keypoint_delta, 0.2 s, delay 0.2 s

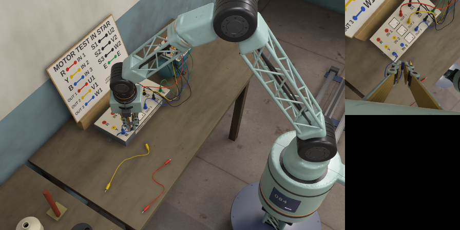R -182 1319 989, 0 99 14, 100 0 3, 10. Base. Camera 2281, 0 78 62, 100 1 0

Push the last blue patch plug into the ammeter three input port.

R496492596503496418483496411
